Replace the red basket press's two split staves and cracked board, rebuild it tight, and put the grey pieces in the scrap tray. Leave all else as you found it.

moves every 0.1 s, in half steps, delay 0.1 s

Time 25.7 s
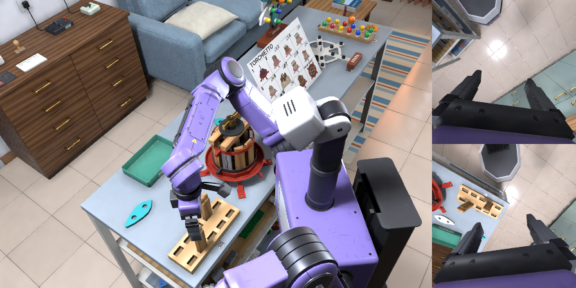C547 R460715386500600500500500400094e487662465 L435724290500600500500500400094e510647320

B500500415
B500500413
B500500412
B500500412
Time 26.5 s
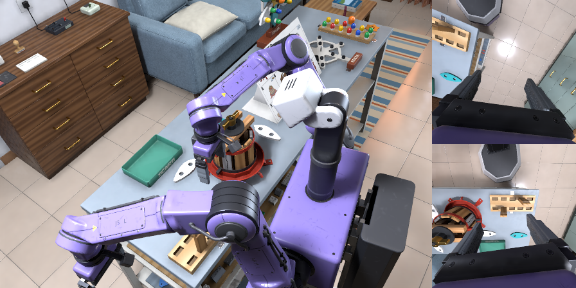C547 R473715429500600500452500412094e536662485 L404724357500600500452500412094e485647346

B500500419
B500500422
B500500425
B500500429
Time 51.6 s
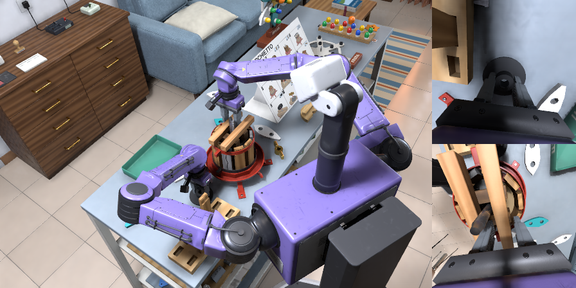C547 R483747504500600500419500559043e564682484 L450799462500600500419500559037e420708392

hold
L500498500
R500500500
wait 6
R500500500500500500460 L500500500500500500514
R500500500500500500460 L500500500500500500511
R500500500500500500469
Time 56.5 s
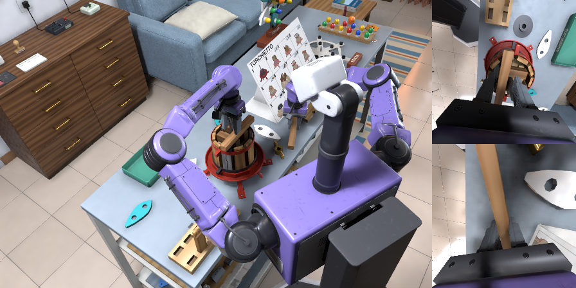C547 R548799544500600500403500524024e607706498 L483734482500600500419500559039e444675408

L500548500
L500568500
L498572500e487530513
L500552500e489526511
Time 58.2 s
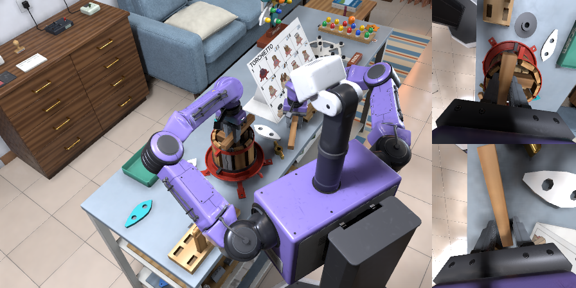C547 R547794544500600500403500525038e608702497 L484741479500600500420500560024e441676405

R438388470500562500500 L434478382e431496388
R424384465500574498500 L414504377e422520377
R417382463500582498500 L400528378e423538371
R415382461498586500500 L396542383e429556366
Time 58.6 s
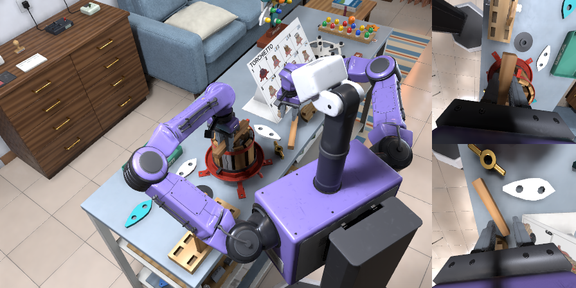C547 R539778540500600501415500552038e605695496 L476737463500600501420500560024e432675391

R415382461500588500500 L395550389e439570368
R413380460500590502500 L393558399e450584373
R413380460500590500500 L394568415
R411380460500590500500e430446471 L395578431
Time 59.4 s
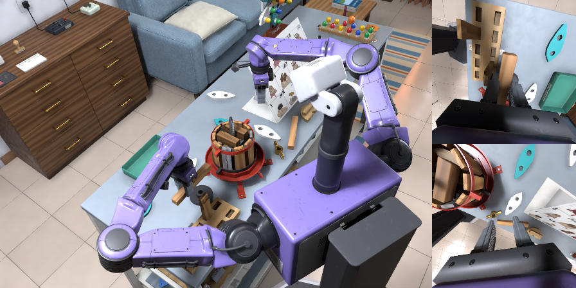C547 R509738526501600500502500600038e584678488 L441758435501600500420501560024e417700354

R403468434500576500500 L432600531
R407504430500562500500 L440598540
R419540431500546500500 L447596548
R432564436500530502500 L451596553
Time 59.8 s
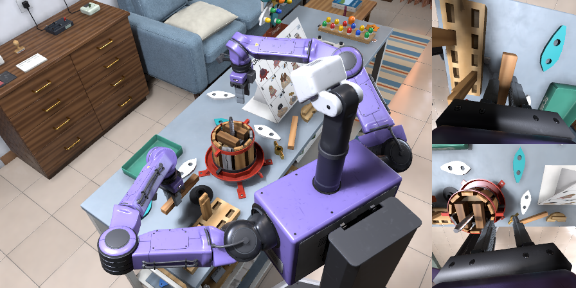C547 R491731514501600500550500587038e568677482 L428777439501600499420501560024e415704360

R448580443500518502500 L453594555e497518572
R459584451 L455592555e499524572
R474578466 L465580542502500502500e500526556
R485564479 L478564528e501522540
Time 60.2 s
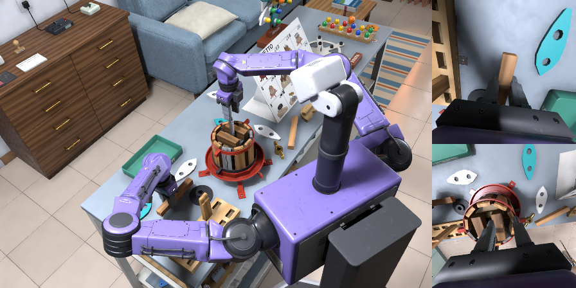C547 R482744504500600500559500581038e562682483 L421793448501600499420501560024e415707372

R495540490 L489540513
R500520496
hold
hold
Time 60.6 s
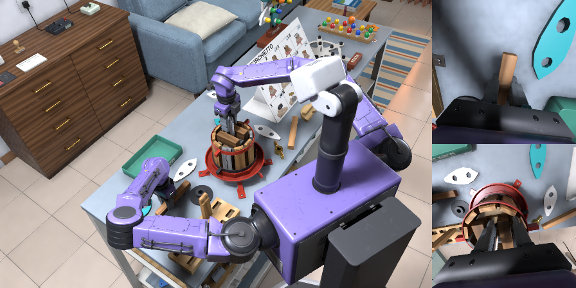C547 R481751503500600500559500581038e562684484 L418799451500600500420500560024e415709375

hold
R500500500498500500462 L500502500500500500514
hold
hold
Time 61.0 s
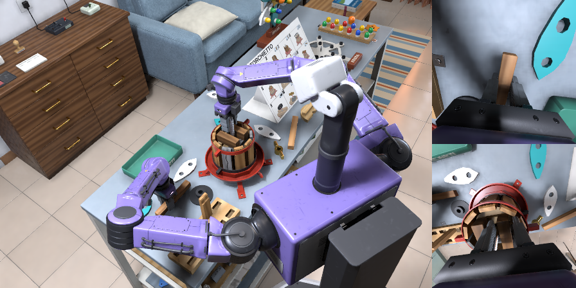C547 R481751503500600500559500581025e562684484 L418800451500600500420500560038e415709375

L500500500
R500494500 L500494500
R500472500 L500474500
R504446506502502500500 L506446504500504500500
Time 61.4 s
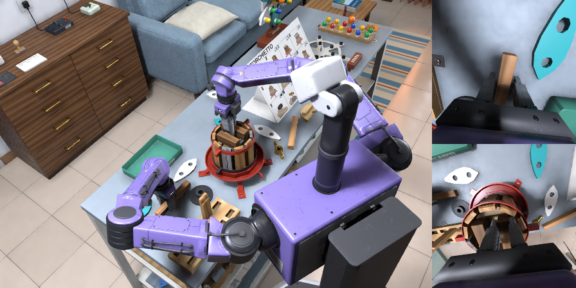C547 R481751503500600499559501581024e562684484 L418799451500600500420500560038e415709375

R520422525502506500500 L525420518500520500500
R537412550500512500500 L546402533500536500500
R555412575500516500500 L567396550500552500500e510464531
R564428594498518500500 L578392559500562500500e513466543
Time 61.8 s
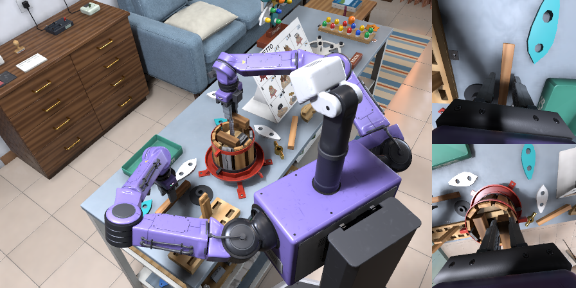C547 R484738507500600500562500578024e564680482 L423786454500600500428500569038e416705375

R565468608500520498500 L584394563498570500500
R561518610500522498500 L588392564498572500500
R548572595500522498500 L591392566500574500500
R537610576500520500500 L593394568500574500500
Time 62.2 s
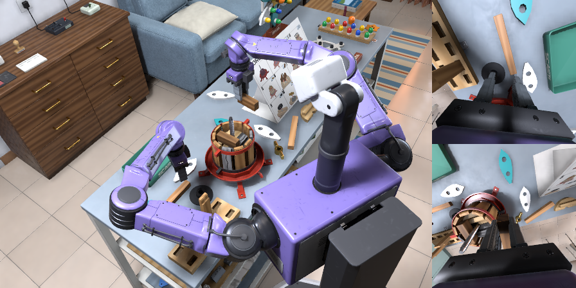C547 R496736527500600499572500569024e569681486 L439766466500600500466500594038e420696386

R523630551500518500500 L593392568500574500500e541462573
R516634535502516500500 L593394568500574500500e545468573
R509632521502514500500 L593398568500576498500
R505630514502514500500 L593408568500576498500
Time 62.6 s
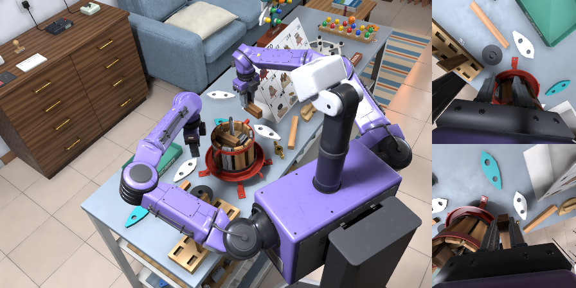C547 R499758534501600499579500562024e570691491 L454748478500600500509500600038e427690399

R503626508500514502500e493556516 L597428570500578500500
R502622506500514502500 L595458568500576500500
R502620502500512502500 L578510557500562500500
R500614500500512500500 L553556539502544500500e523542551
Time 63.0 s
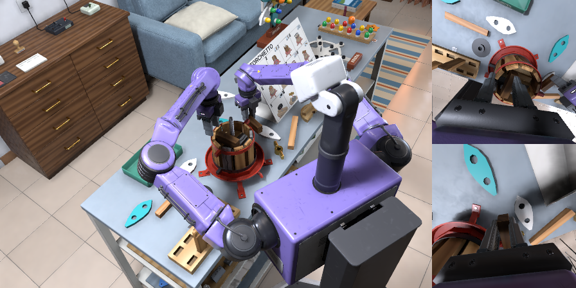C547 R500779536500600499584500555024e568701494 L470739490500600499551501586038e438688412

R498598498502510500500 L527578520e502550528
R498574498 L509574507502510500500
R498542498 L502548502
R502518498
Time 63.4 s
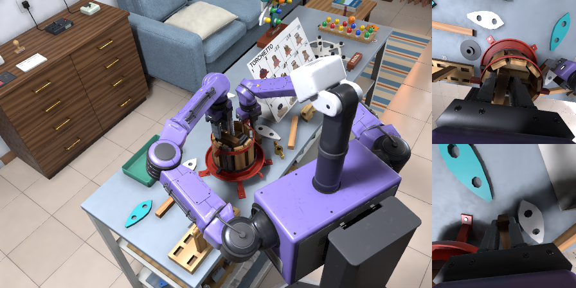C547 R499794536500600500586500551024e566709494 L473751492500600500560501580038e438695416

R502504500
hold
hold
hold
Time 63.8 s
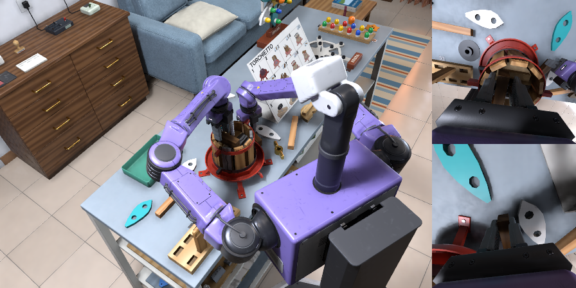C547 R500794536500600500586500551024e566710494 L474751492500600500560500580038e438695416

hold
hold
R500500500500500500515 L500500498500500500462
R500500500500500500511
hold
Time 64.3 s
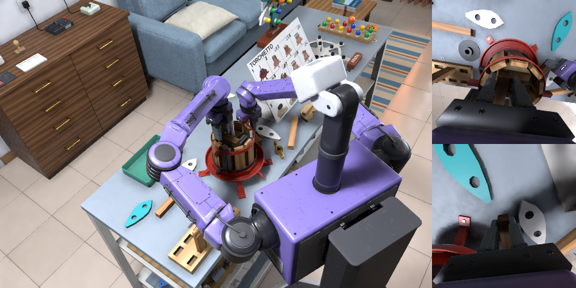C547 R500794536500600500586500551039e566710494 L474751492500600500560500580024e438695416

L500500500
R500492498500502500500 L500494500
R500466498500508500500 L500474500
R500432498500518500500 L496448496
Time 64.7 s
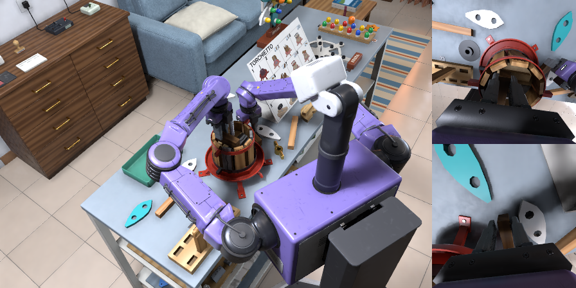C547 R500794536500600500586500551035e566710494 L473751492500600500560500580024e438695416

R500400494500534500500 L480428475
R499378486500548500500 L461424452e471466450
R498366472500560500500 L435446426e447480425
R495362460498566500500 L416476409e432498408
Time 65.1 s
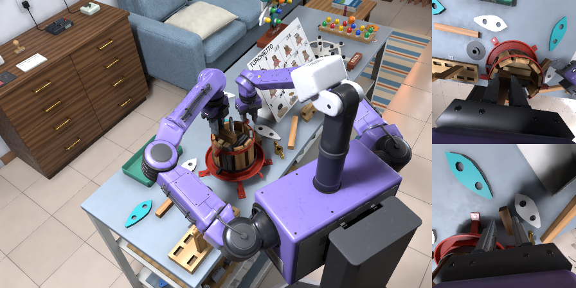C547 R500774534500600500596500528035e570698493 L468739486499600501560500580024e434689409

R494362444498568500500 L403514402e425520397
R493368430498572500500 L399542400
R492384414498582498500 L402566404
R492412410498590498500 L408582410
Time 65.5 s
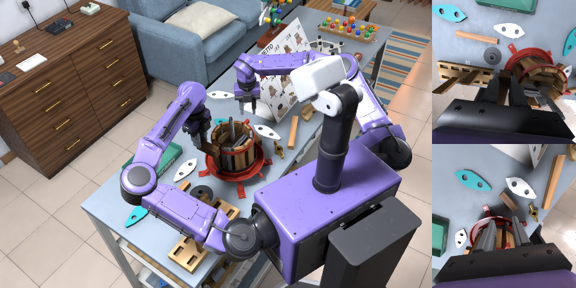C547 R498752523499600500599501486035e575684489 L452744470500600501560500580024e422694391

R493474424498588498500 L417596419
R497532448498578500500e504490494 L425604431e465564418
R498566472498552500500e498510504 L438612444
R499564490 L451614455
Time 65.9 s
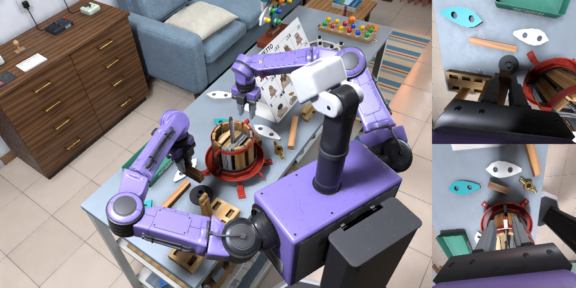C547 R498750513500600500584500446035e576679487 L440758459500600500560500580024e417701380

R500540496 L464616464
R502518500 L472616472
L481616479
L487612487
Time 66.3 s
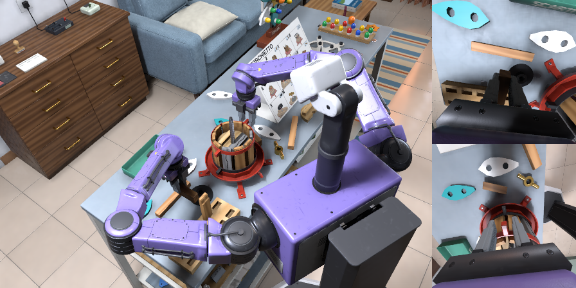C547 R498757513499600500580500441035e576681488 L433780452500600499560500580024e415712372

L494594494e498536504
L498572498
L500542500
hold
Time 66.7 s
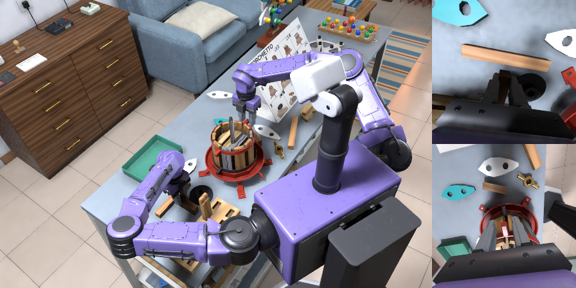C547 R498757513500600500581500441035e576682488 L432793452500600500560500580024e414716372

hold
hold
hold
L500500500
hold
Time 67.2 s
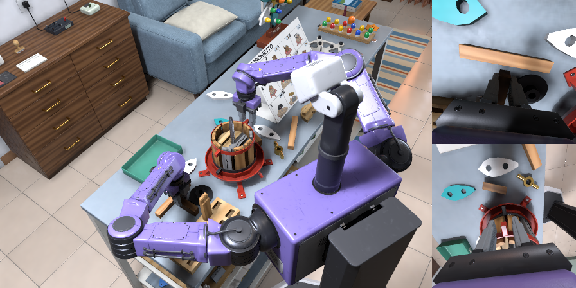C547 R498757513499600500581500441035e576682488 L432794452500600500560500580024e414717373

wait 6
R500500500500500500465 L500500500500500500515
L500500500500500500511
hold
hold
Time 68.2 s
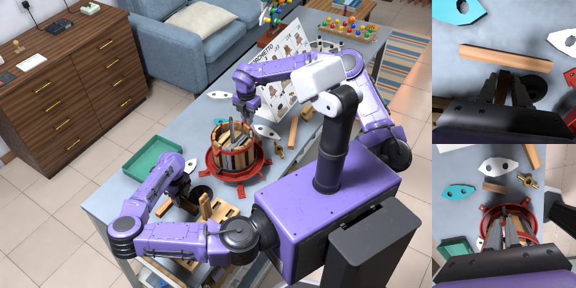C547 R498757513500600500581500441012e576682488 L432794452500600500560500580035e414717373

hold
R500482500 L502480500500500498500
R500458500 L506454502500498496500
R500426498500492500500 L523422509497496490500
R500398498500478500500 L545402513493492480500
R502382500498462502500 L568390524488488471500
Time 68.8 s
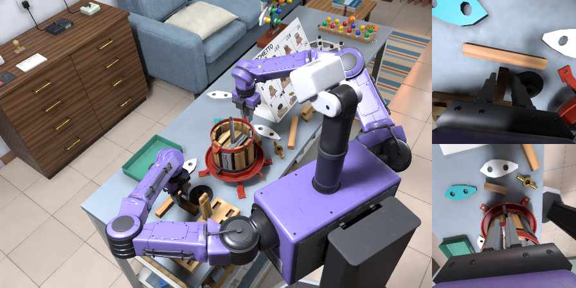C547 R498750513500600500582500443012e576678486 L434786452503600499558499581035e415713373

R504372504498452502500 L584388531483484461500e509464548
R513372517498438502500 L597388536479482455500e514464559
R526378532500424500500 L605388537477480451500e516470561
R548414555500410500500 L609390541477480451500
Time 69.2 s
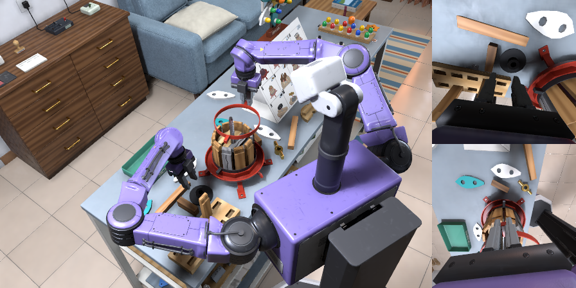C547 R499729514500600500596500470012e577672482 L448768457525596491550495586035e416706381

R567464578500402500500 L611392543475480452500
R580522595500408500500 L609400549473482454500
R585564603498418500500 L606408555473482456500
R583590601498430500500 L597428566477486461500
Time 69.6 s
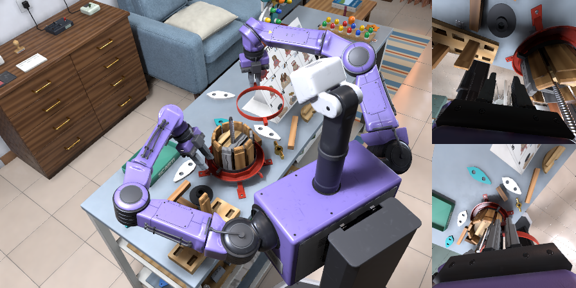C547 R509724527500600500597500525012e583674485 L466750464551584482539496592035e421701394

R580602595498438500500 L585450573480488467500
R578604589500442500500 L560472560486492477500e537512570
R578606589500442498500 L534488536e521514539
R578606589500442498500 Le507510514
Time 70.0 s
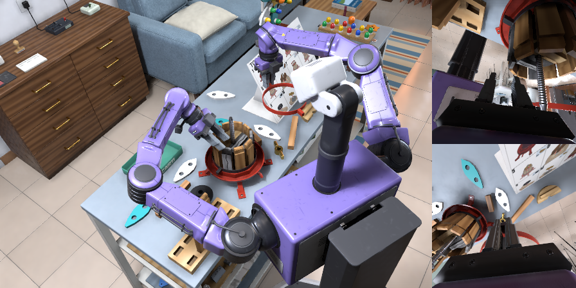C547 R523741543499600500580501559012e590683492 L479742475566572477533500595035e428701405

R576604585500442498500
R560580566500456498500
R537546538
hold
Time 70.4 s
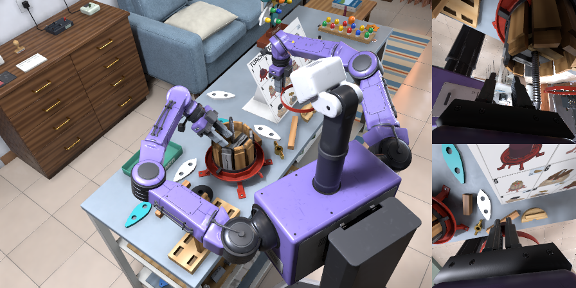C547 R534756556500600500560500580012e591691495 L480742476567571478532500595035e428702406

hold
hold
hold
R500498500498500498500
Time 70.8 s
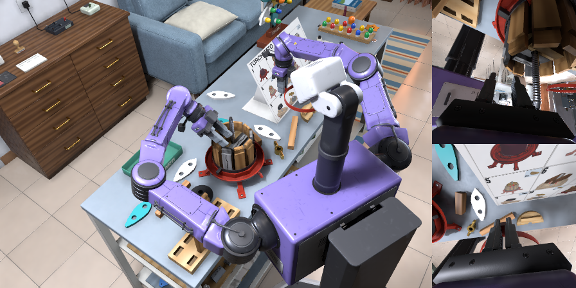C547 R535758558500600500557500582012e591692496 L480742476567571478532500595035e428702406

L502500500500500500491
hold
hold
L500520498
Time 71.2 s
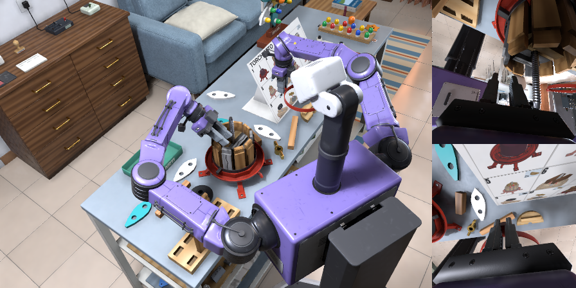C547 R535758558500600500557500582012e591693496 L480742476567571478532500595026e428702406

L500550500
L500570500
L500572500
L498552498
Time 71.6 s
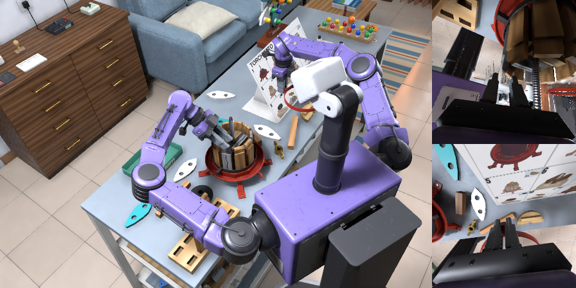C547 R535758558500600500557500582012e591693496 L480750476567571477532500595026e427706406

L500528498
hold
hold
R502498498
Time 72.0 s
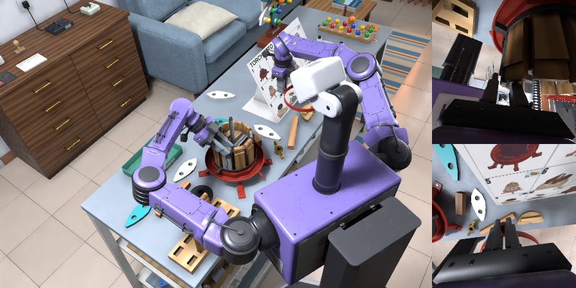C547 R535758558500600500557500582012e591693496 L480755476567571478532500595026e427707406

hold
hold
L500500498500500500474
hold
hold
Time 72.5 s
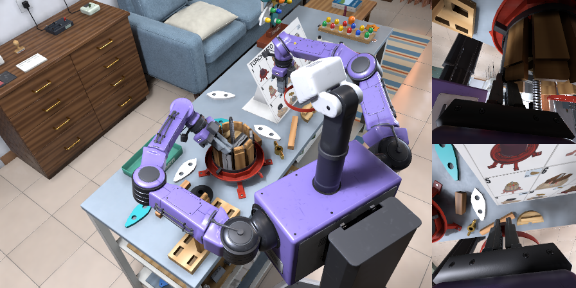C547 R535758558500600500557500582012e591693496 L480755476567571477532500595010e427707406

L500500500
L500492500
L500470500
L500446500
L500428500
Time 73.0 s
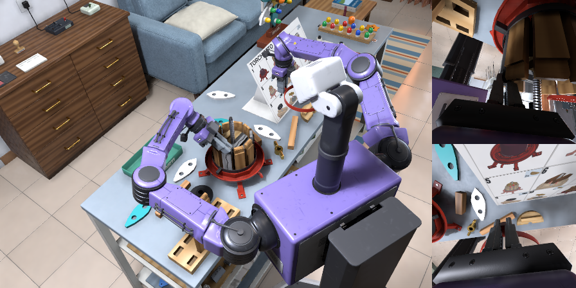C547 R535758558500600500557500582012e591693496 L480752476567571477532501595010e427705406

L498426498498494502500
L489434489485472509500e492464474
R500498498 L477448481469448516500
L461470481455426521500
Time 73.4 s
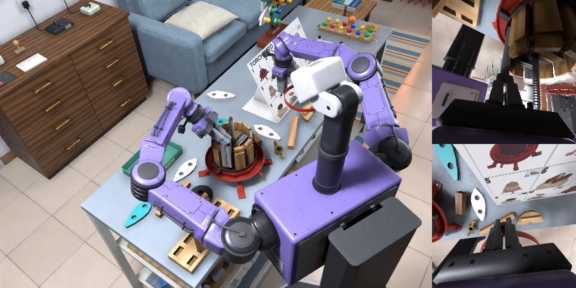C547 R535758558500600500557500582012e591693496 L479742476566572479527503596010e427700405

L447488485447412523500
L437506494445404522500
L432516502445402520500
L428526509447400515500e492480464
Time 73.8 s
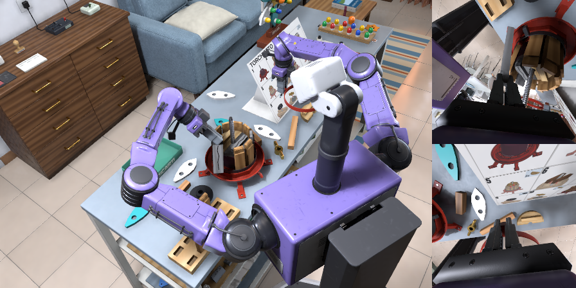C547 R535758558500600500557500582012e591693496 L472738473564576490479531593010e425693396

L425532515449400511500e492488470
L423538517448398507500
L419542521450396503500
L417546525452396499500
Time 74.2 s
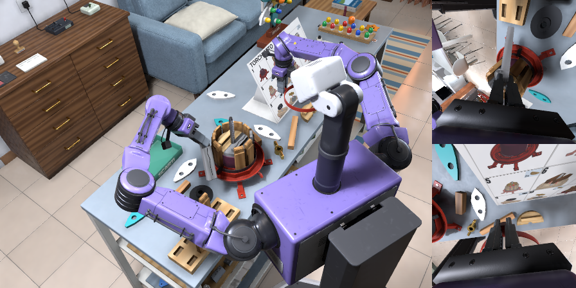C547 R535758558500600500557500582012e591692496 L458744476561579504428553545010e423690390

L418548527454396495500
L416550528453396491500
L416550528455396487500e498508504
L414552528457396483500
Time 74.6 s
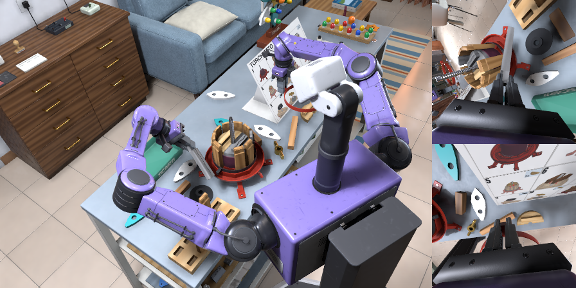C547 R535758558500600500557500582012e591692496 L443753480556581518422559480010e423690390

L414552530459396479500
L416552530460396475500
L418552529460396471500
L420552527462396466500
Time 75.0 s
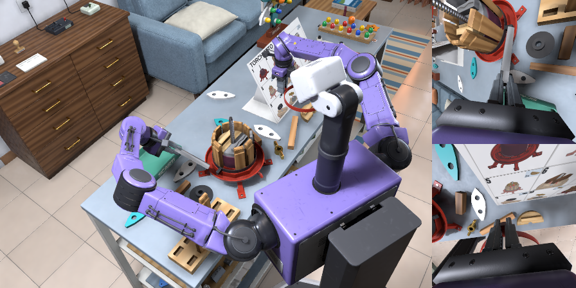C547 R535758558500600500557500582012e591692496 L429762485552580531459555427010e423692392

L422552527463398462500
L422556527465400458500
L426558527467400456500
L431560525469402452500
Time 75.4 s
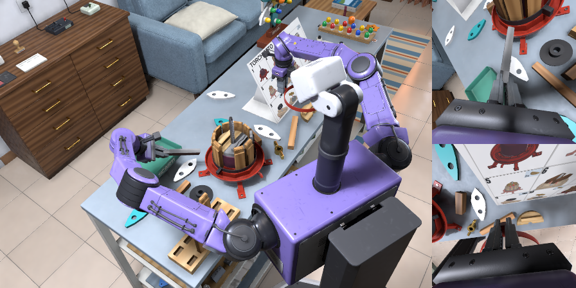C547 R535758558500600500557500582012e591692496 L416771490547577543520538410010e424698397

L439562522471404450500
L453568517475412448500
L465564514481426453500
L480546507488452469500
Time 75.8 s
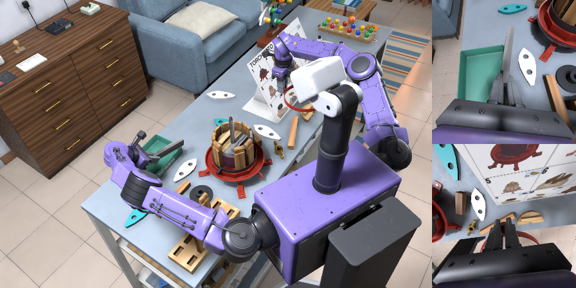C547 R535758558500600500557500582012e591692496 L405782494542572555573510432010e424706400

hold
hold
hold
hold
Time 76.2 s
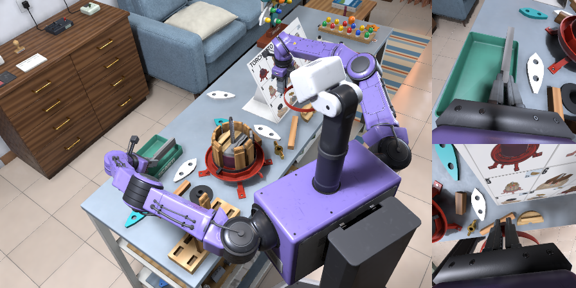C547 R535758558500600500557500582012e591692496 L404786495540570559583500444010e423708401

hold
L498518500
L496534500
L496548500
